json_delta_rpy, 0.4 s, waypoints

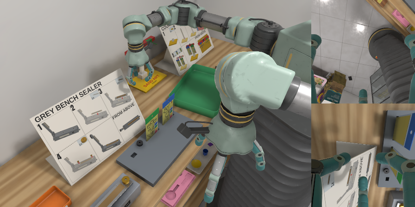R 432 -496 241, -5 -6 -100, 11 99 -6, 50, tips 0 -33 147, 28 17 147, -29 16 146. L 533 108 413, 0 0 -100, 0 -100 0, 142, tips 0 82 147, 71 -41 147, -71 -41 147. Base. Camera 823 329 892, -37 -65 -66, -86 51 -1

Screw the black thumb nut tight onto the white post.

{"right": {"position": {"x": 81.8, "y": 138.8, "z": -41.2}, "rotation": {"roll": -0.4, "pitch": 1.9, "yaw": -17.6}, "grip": 0.33, "thumb": {"thumb_x": 0.0, "thumb_y": 0.9, "thumb_z": 0.0}, "index": {"index_x": -0.2, "index_y": -0.2, "index_z": 0.0}, "middle": {"middle_x": 0.6, "middle_y": -0.6, "middle_z": 0.0}}, "left": {"position": {"x": -0.1, "y": -0.1, "z": 0.1}}}
